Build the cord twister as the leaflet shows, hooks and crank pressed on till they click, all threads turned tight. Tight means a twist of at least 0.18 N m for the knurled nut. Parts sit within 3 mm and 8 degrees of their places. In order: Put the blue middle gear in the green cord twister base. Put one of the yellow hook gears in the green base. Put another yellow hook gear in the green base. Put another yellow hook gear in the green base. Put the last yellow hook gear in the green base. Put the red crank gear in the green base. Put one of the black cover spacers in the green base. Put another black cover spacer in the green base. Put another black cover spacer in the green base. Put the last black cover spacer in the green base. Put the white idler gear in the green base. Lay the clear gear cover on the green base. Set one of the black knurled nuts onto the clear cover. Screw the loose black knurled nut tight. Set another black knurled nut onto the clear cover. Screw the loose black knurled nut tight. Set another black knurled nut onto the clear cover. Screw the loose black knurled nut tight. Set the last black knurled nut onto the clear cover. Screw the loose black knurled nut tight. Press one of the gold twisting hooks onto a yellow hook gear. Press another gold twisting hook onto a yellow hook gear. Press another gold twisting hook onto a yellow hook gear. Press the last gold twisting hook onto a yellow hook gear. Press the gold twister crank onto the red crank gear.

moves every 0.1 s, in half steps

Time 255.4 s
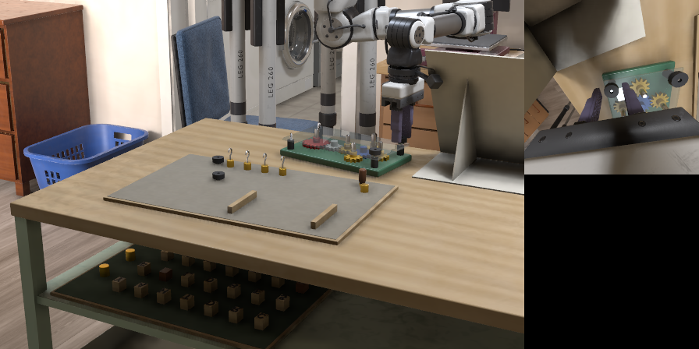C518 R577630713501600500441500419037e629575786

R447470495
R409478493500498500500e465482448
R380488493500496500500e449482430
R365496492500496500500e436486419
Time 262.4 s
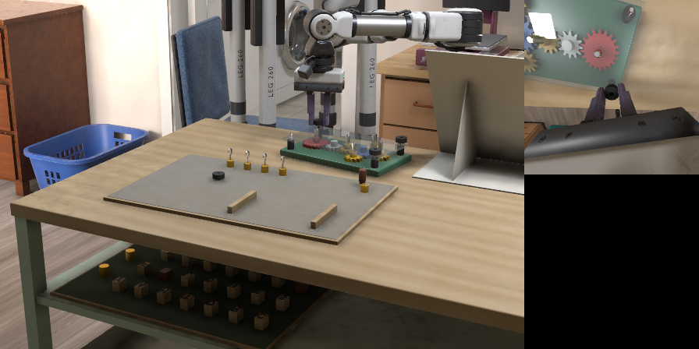C518 R534632747501600501406501533023e620580771

R500504500500618500500
R500504500500618500500e497520496
R500504500500618500500
R502502501500618500500
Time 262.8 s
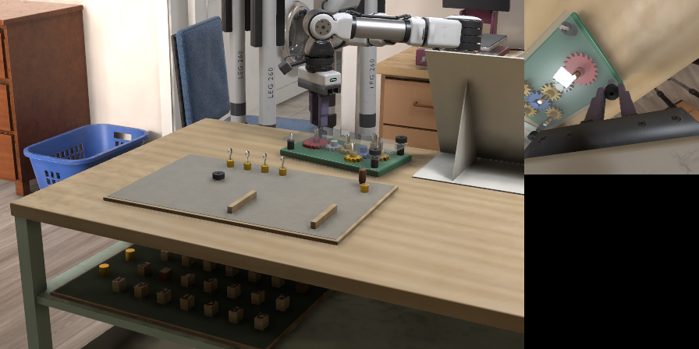C518 R534632747501600500458500591023e619584771

R502502501500618500500e497522496
R500502500501618498500e498490499
R500502500500618500500e503474504
R501502498500618500500
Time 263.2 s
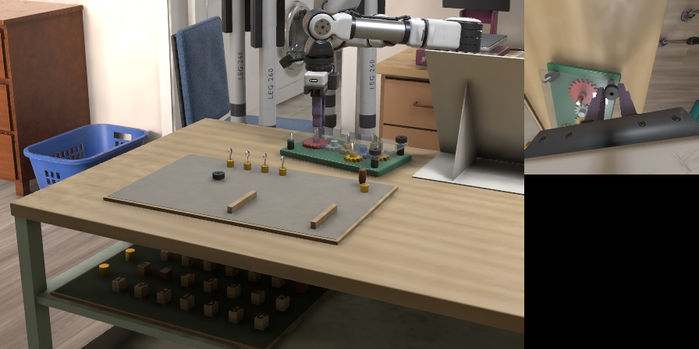C518 R534632747502600500536500593023e619584770

R501502498500618500500
R501502498500616500500e500516500
R500502500500616500500
R500502500500616500500e500508500
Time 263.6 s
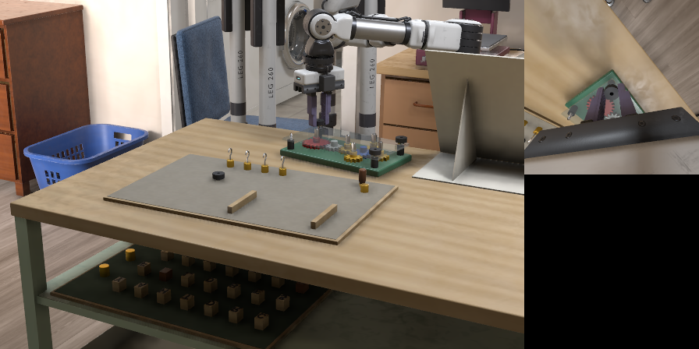C518 R534632747501600499592499538023e619587770

R501502498500618500500e503484504
R501502498500618500500
R501502498500616500500e500498500
R500502500500616500500
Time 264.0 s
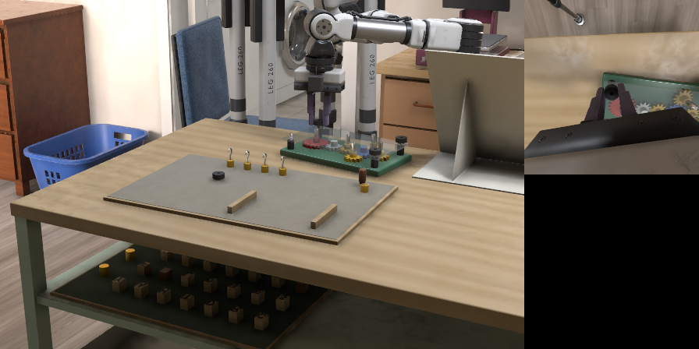C518 R534632747501600499595499469023e620586771

R500502500500610500510
R500502500500578500508
R500502500500540500500
hold
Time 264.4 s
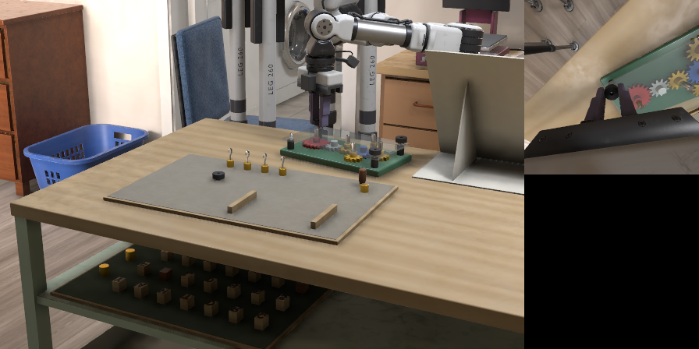C518 R534632747500600500557500418029e620589771

hold
hold
hold
hold
R500500500500454500500
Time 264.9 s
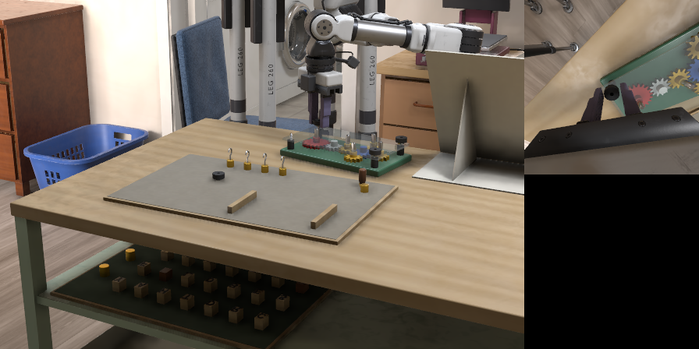C518 R534632747500600500557500418031e620589771

R500500500500408500500e500488500
R500500500500382500500
R500498500500380500500e500482500
R498498499500378500500
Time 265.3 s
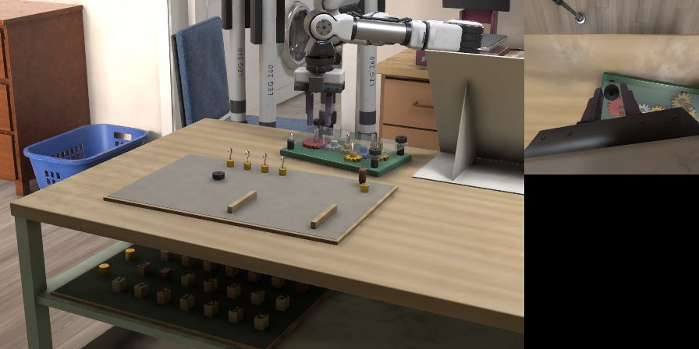C518 R534632747501600499599499483031e620586771

R500500500500378500500e500478500
R500502500500380500500
R501500498500380500500e499474502
R500502500500380500500
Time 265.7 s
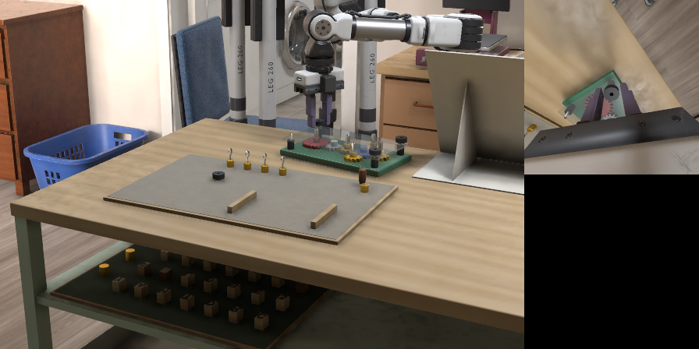C518 R534633747501600500579499562031e620583771

R501498498500378500500
R500496500500378500500e499476502
R500500500500378500500
R500500500500380500500
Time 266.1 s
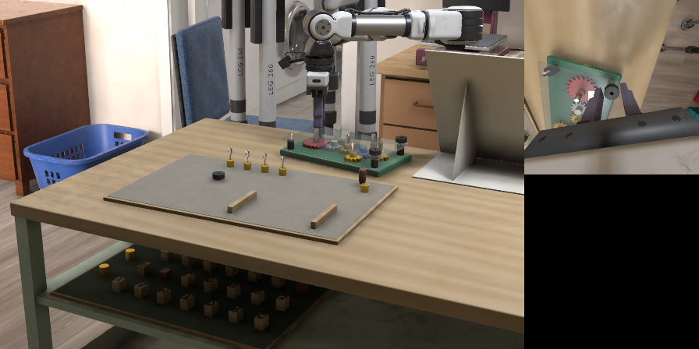C518 R534632747502600500507500600031e620578771

R500500500500380500500e499480502
R500500500500380500500
R500500500500378500500e498472504
R500500500500378500500
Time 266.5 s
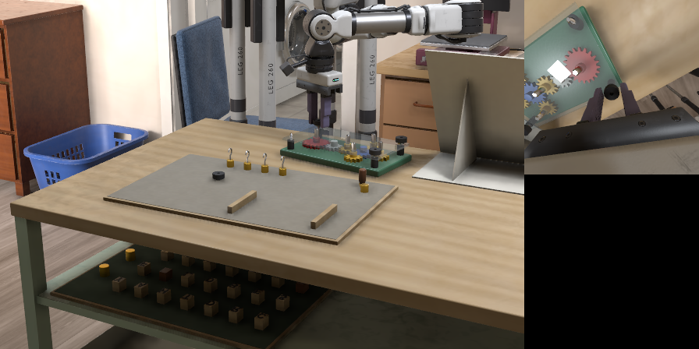C518 R534632747501600501431500572031e620574772

R501500498500380500500e499470506
R500500500500380500500
R500500500500380500500e498468508
R500498500500378500500
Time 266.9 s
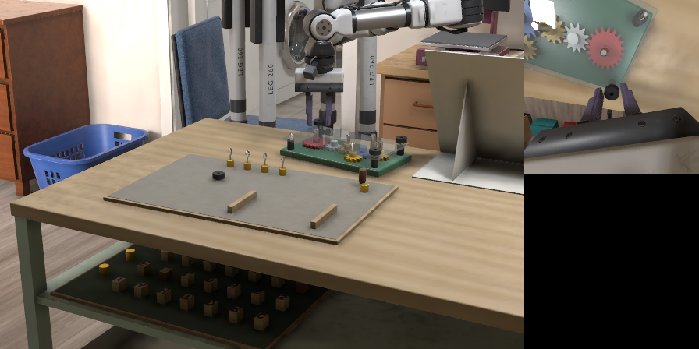C518 R534632747501600501400501498031e619568773

R500500500500378500500
R500500500499380502500e498472508
R500500500499380502500
R500498500500380500500e496462509
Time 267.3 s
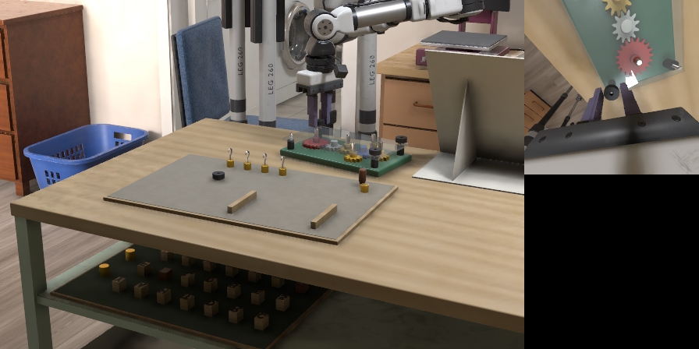C518 R534632747500600501434501425031e619562775

R500500500500386500469
R500500500500420500500
hold
R500500500500504500500
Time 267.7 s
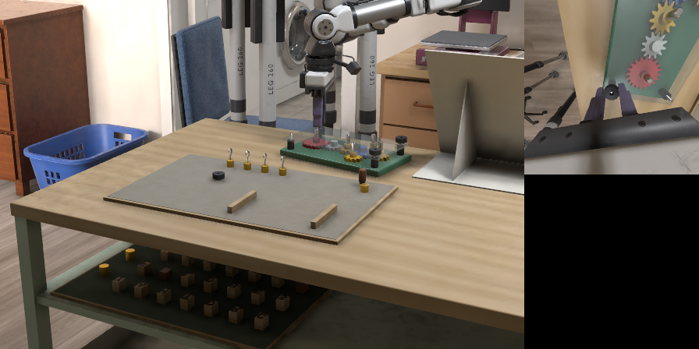C518 R534632747500600501474501403024e618558776

R501500498500534500500
R501500498500570500500e504516497
R501500498500600500500
R500500500500614500500
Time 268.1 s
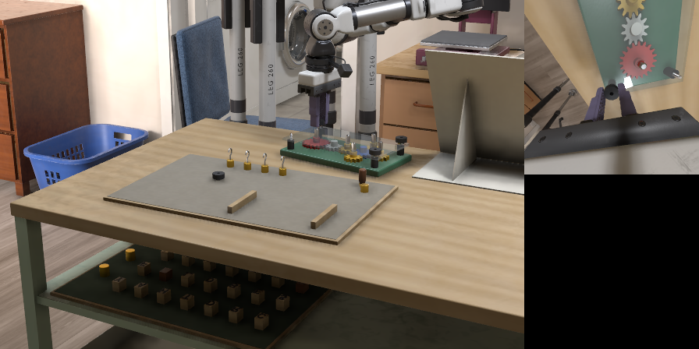C518 R534632747500600501430501429024e619561775

R500500500500618500500e503530493
R500500500500618500500
R500500500500618500500
R500500500500618500500e502530492
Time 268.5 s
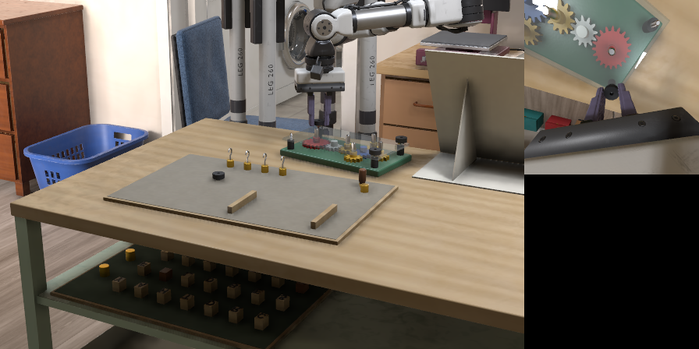C518 R534632747501600501400501492024e620568773

R500500500500618500500
R500500500500618500500e500520496
R500502500500618500500
R500502500500618500500
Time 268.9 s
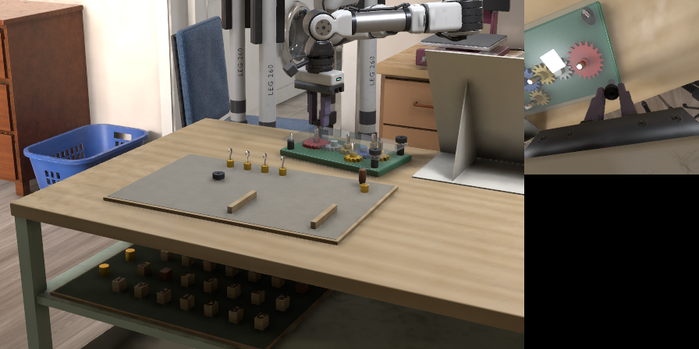C518 R534632747501600501433500574024e620573772

R500502500500620500500e500522496
R500502500500620500500
R500502500500618500500
R500502500500618500500e499520497
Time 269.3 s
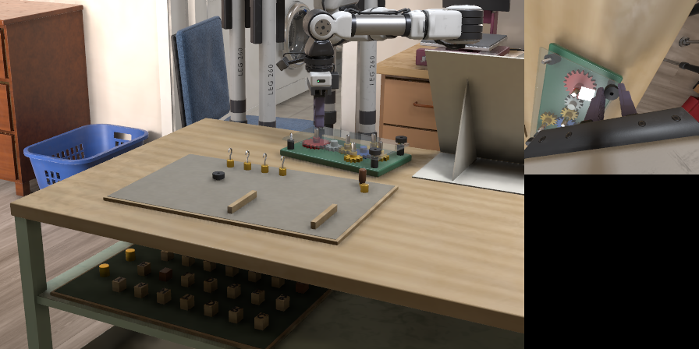C518 R534632747501600500508500600024e620578771

R500502500500618500500
R500502500501618498500
R501502498501618498500e500522496
R500502500500618500500
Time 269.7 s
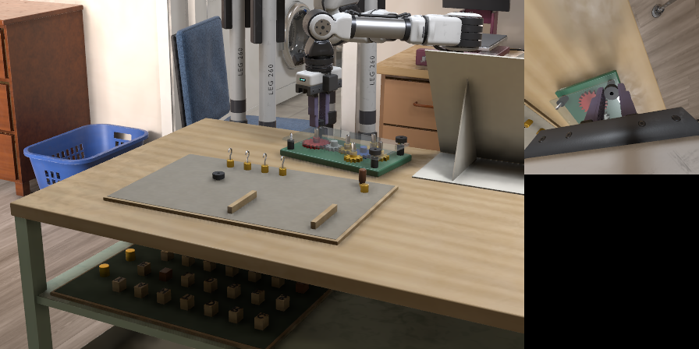C518 R534632747502600500578499563023e620582771

R500502500500618500500
R500502500500618500500e500518500
R500502500502620501500
R500502500500620500500e500510500
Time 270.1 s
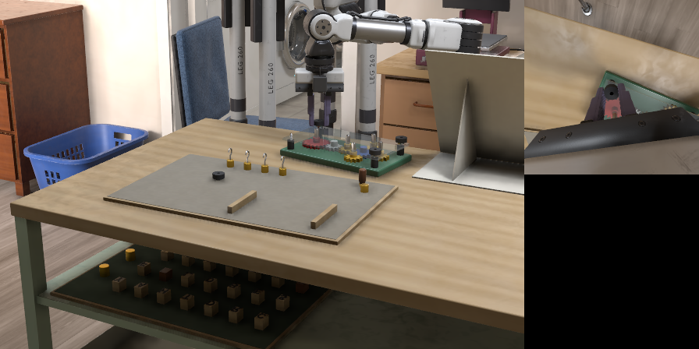C518 R534632747501600499599499486023e620585771

R500502500500618500500
R500502500500618500500
R500502500500612500510
R500502500500578500508e500508500
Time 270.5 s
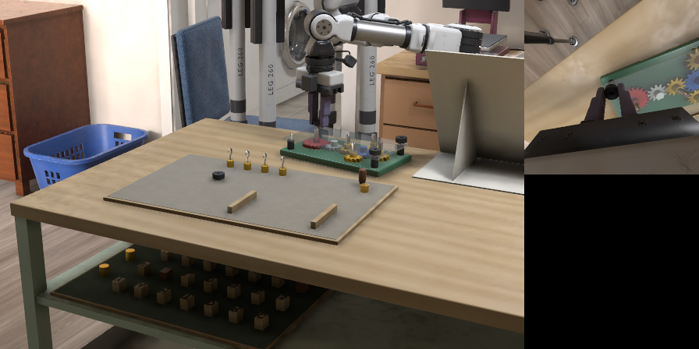C518 R534632747500600499561499421023e620589771

R500502500500538500500
R500502500500512500500
hold
hold
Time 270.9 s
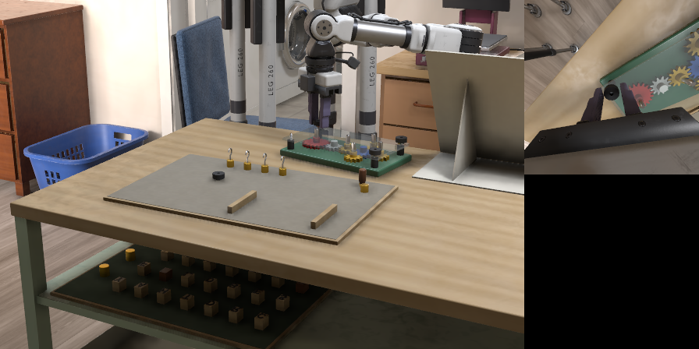C518 R534632747500600499553499415031e620589771

hold
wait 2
R500500500500454500500
R500500500500408500500e500490500
R500500500500380500500
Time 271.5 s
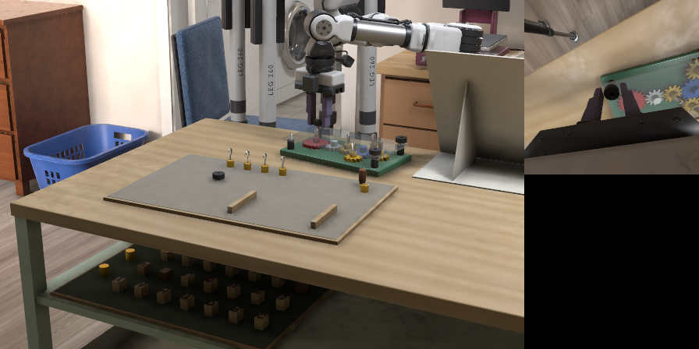C518 R534632747501600499582499442031e620588771

R500500500500378500500e502480501
R500500500500378500500
R500500500500378500500e500480500
R500500500500378500500
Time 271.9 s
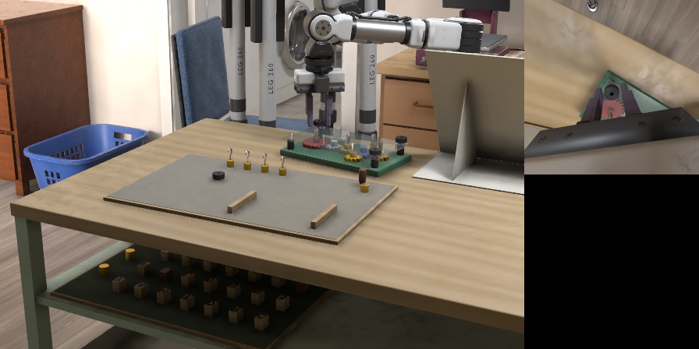C518 R534632747501600500599499512031e620585771

R500500500500378500500e501478503
R500500500500378500500
R500498500500378500500
R500496500500380500500e499474502
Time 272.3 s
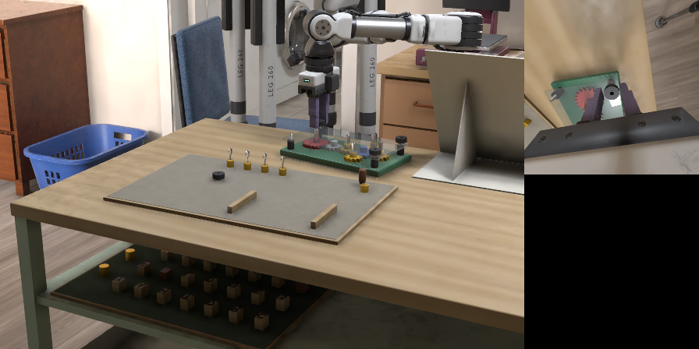C518 R534632747501600500557499582031e620581771

R500500500500380500500
R501500498500378500500
R500502500500378500500e499482502
R500500500500378500500
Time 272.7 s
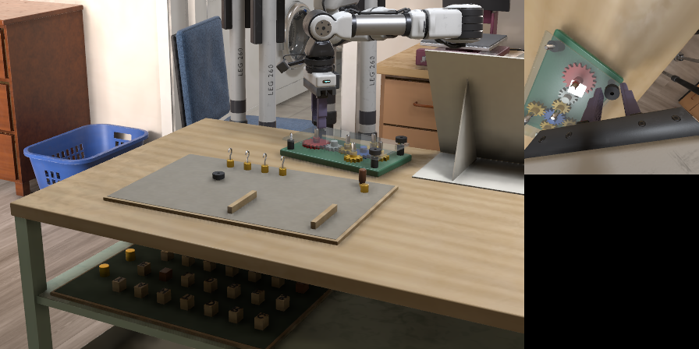C518 R534632747502600501468500595031e620577772

R500500500500378500500e500472504
R500500500500378500500
R501500498500380500500
R500500500500380500500e499474506
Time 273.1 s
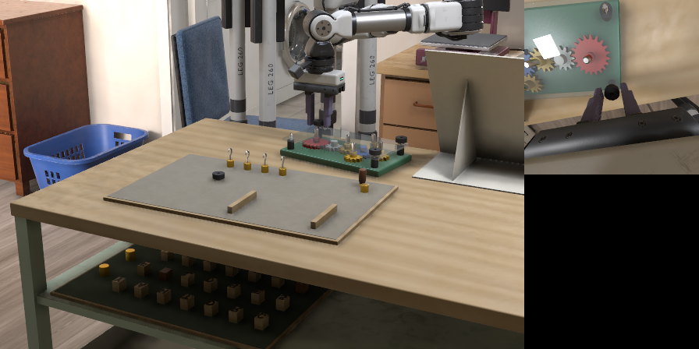C518 R534632747501600501413501549031e620572772

R500500500500378500500
R500498500500378500500
R500498500500378500500e499472506
R500500500500378500500
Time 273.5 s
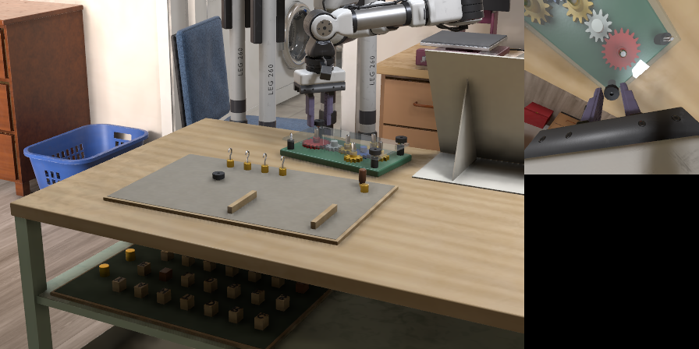C518 R534632747501600501409501458031e619567773

R500500500500378500500e496462509
R500500500499380502500
R500500500497386501469
R500500500500420500500
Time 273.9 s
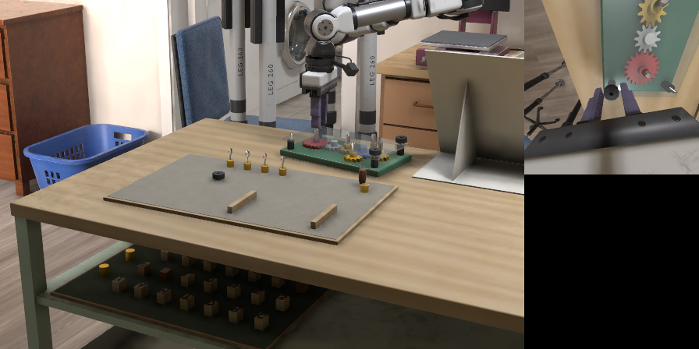C518 R534632747500600500467500406031e619560775

R500500500500462500500
R500500500500504500500e500498500
R500500500500534500500e501504498
R500500500500570500500
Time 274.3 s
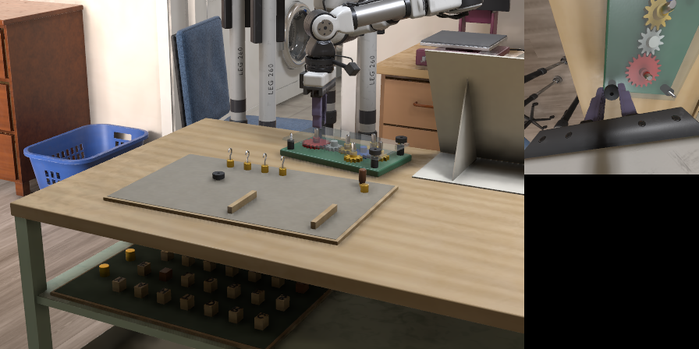C518 R534632747500600501461501408024e618559775

R500500500500600500500
R500500500500616500500e503532493
R500500500500618500500
R500500500500618500500e501526494
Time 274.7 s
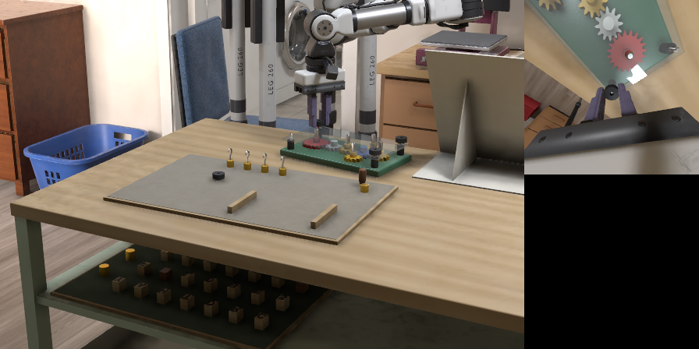C518 R534632747500600501407501462024e619566774

R500500500500618500500
R500500500501618498500
R500500500501618498500e500526491
R500500500500618500500
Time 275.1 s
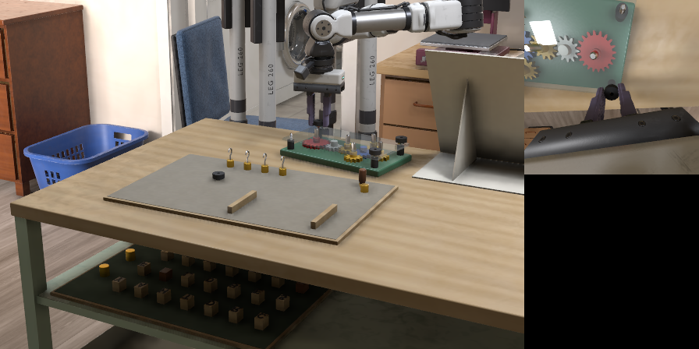C518 R534632747501600501409501542024e620571772

R500500500500618500500e502522496
R500500500500618500500
R500500500500618500500e499516497
R500500500500618500500
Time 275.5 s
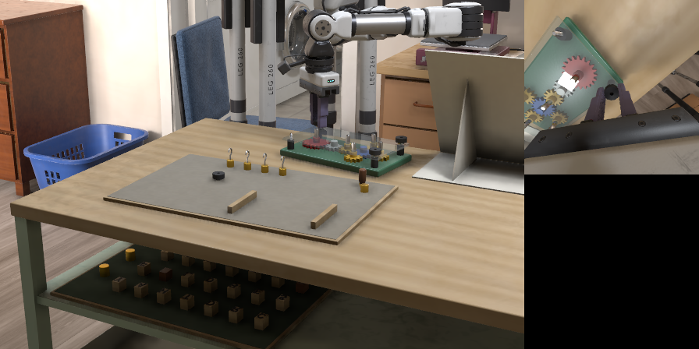C518 R534632747501600500467500595023e620576772

R500500500500618500500
R500500500500618500500e499520497
R500500500500620500500
R500500500500620500500
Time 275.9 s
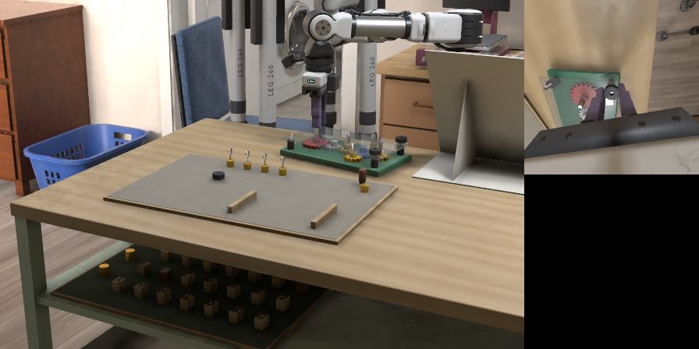C518 R534632747501600500537500593023e620580771

R500502500501618498500e500520496
R501502498501618498500
R501502498501618498500
R501502498500618500500e500516500
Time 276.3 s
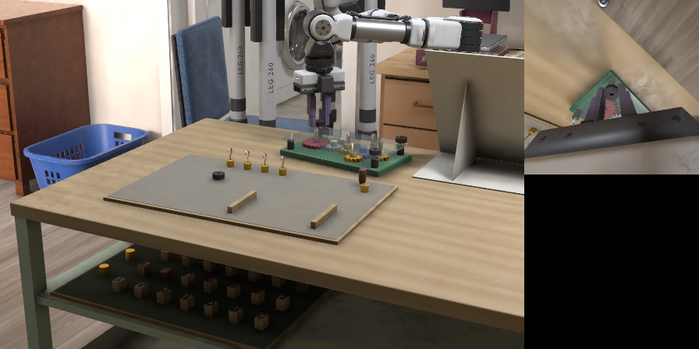C518 R534632747501600500596499527023e620584771

R500502500500618500500
R500502500500618500500
R500502500500618500500e502516501
R500502500500618500500
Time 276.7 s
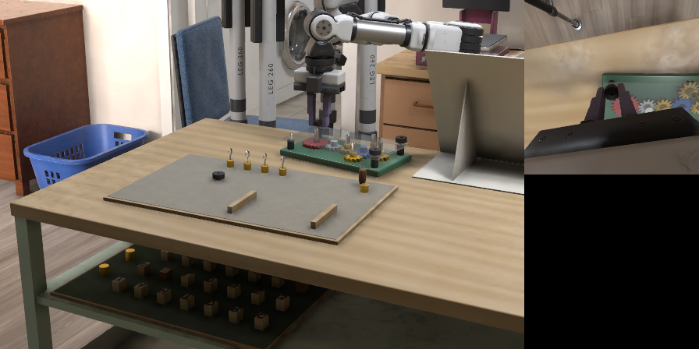C518 R534632747501600499586499449023e620587771

R500502500500612500510
R500502500500578500508
R500502500500540500500e500500500
hold
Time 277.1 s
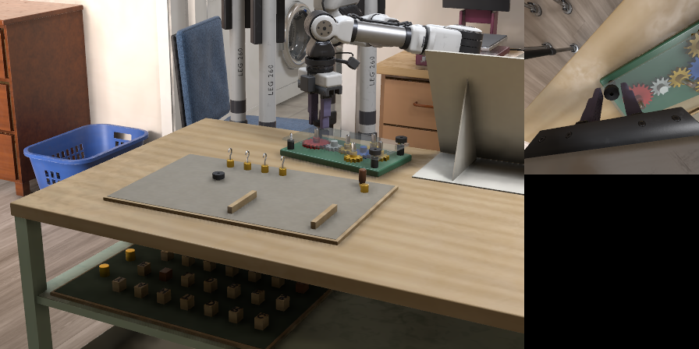C518 R534633747500600500553500415033e620590771

hold
R500498500500500500500
hold
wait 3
R500500500500456500500
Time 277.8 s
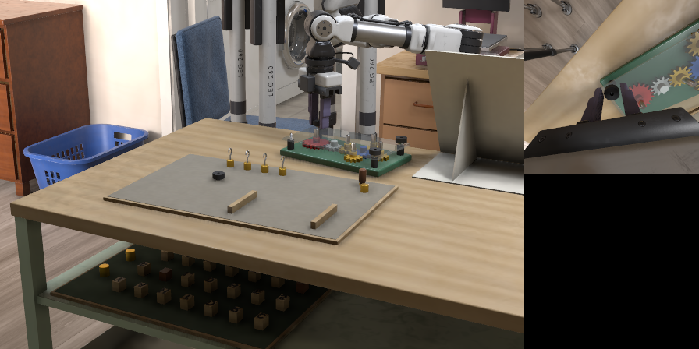C518 R534633747500600500553500415031e620589771

R500500500500414500500e500484500
R500500500500390500500
R500500500500388500500
R500500500500386500500e500484500
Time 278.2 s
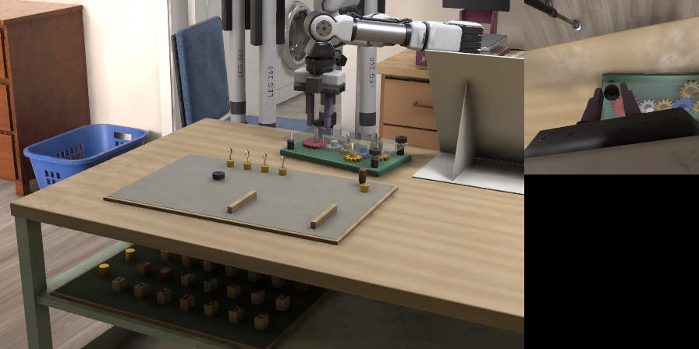C518 R534633747501600500594499466031e620587771

R500500500500386500500
R500498500500388500500e499474502
R500502500500388500500
R501498498500388500500
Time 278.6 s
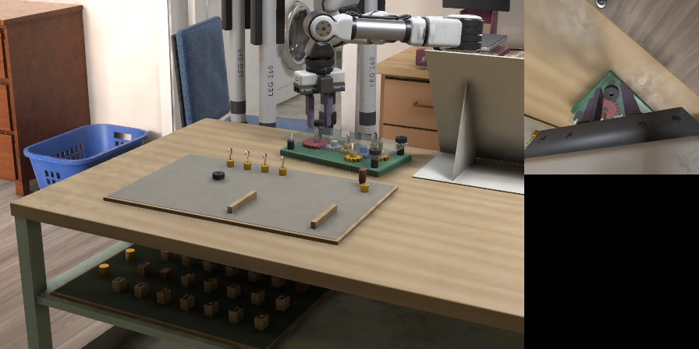C518 R534633747501600500591499541031e620583771

R500498500500386500500e499476502
R500500500500386500500
R500500500500388500500
R500500500500388500500e499482502
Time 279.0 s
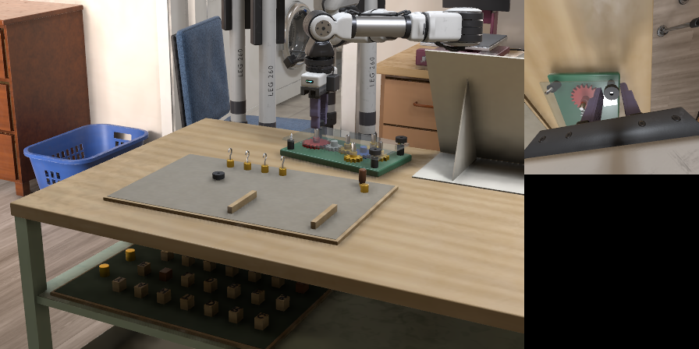C518 R534633747501600500544499590031e620579772

R500500500500388500500
R500500500500386500500e498474504
R501500498500386500500
R501500498500388500500e497468505
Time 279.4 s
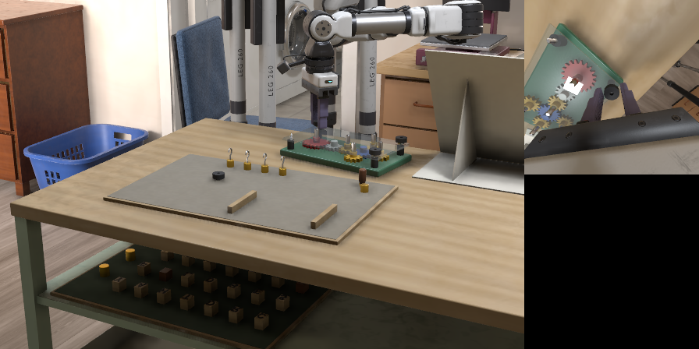C518 R534633747502600500460500592031e620574772

R500500500500388500500
R500498500500388500500
R500498500500386500500e497476505
R500500500500386500500
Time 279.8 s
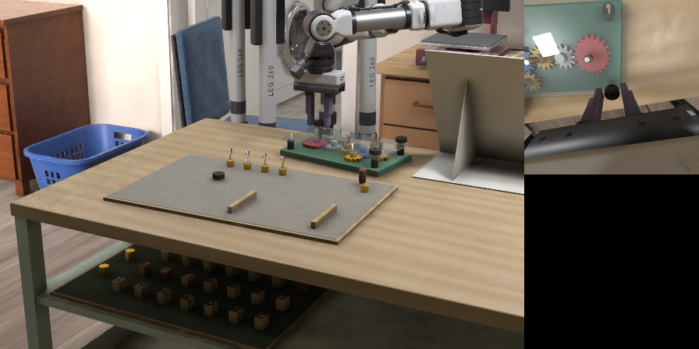C518 R534632747501600501407501537031e619569773

R500500500500388500500e497468507
R500500500500388500500
R500500500499388502500
R500500500499388502500e496470509
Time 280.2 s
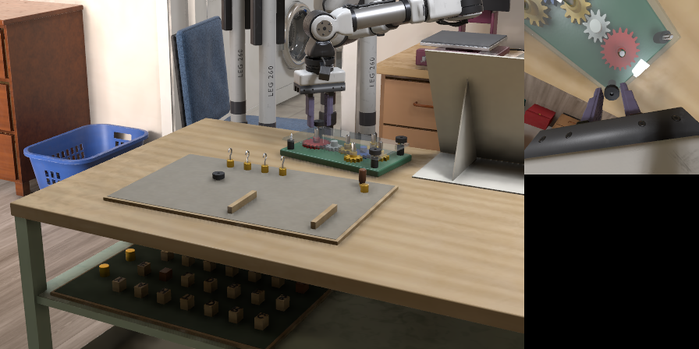C518 R534633747501600501404501471031e619564774

R500500500500388500500
R500498500500386500500
R500500500500392500469e501496503
R500500500500426500500e504510500
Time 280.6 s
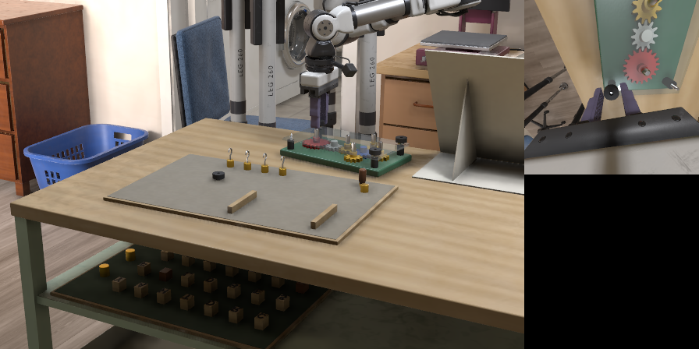C518 R534632747501600500453501412031e618558776

R500500500500466500500
R498500499500506500500
R500500500500534500500
R498500499500570500500
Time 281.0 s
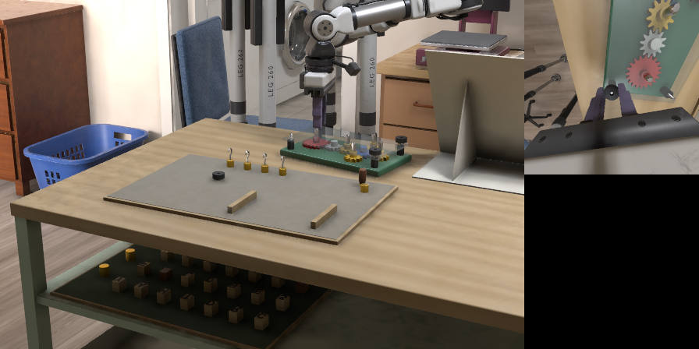C518 R534632747501600501465501406024e618561775

R500500500500598500500
R500500500500614500500e505530494
R500500500500620500500
R500500500500620500500
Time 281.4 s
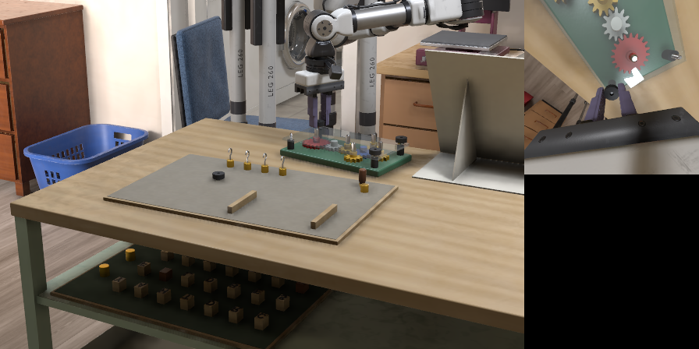C518 R534632747501600501412501453024e619567774

R500500500500618500500e503528495
R500500500500618500500
R500502500500618500500
R500502500501618498500e502530492
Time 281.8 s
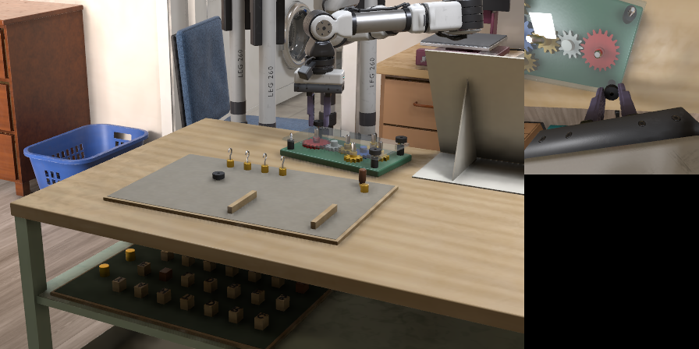C518 R534632747501600500405501532024e620573773

R500502500501618498500
R502502501501618498500e500520496
R502502501500618500500
R500502500500618500500e501518498
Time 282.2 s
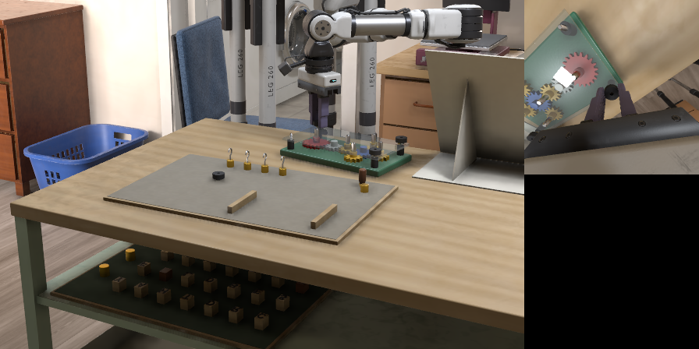C518 R534632747502600500458500591023e620578771

R500502500500618500500
R500502500500618500500
R500502500501618498500e500522496
R500502500501620498500
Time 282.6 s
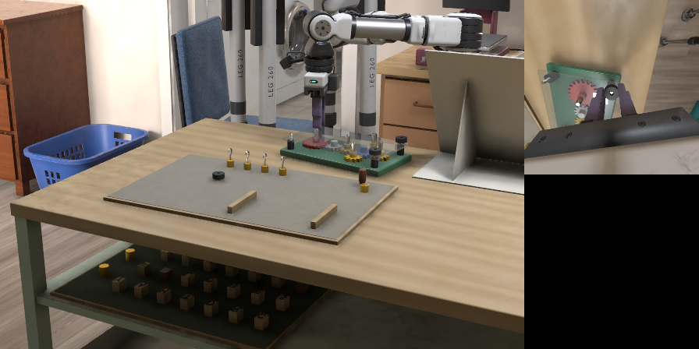C518 R534632747501600500537500593023e620583771

R501502498501620498500e499514497
R501502498500618500500
R501502498500618500500
R500502500500618500500e501514498
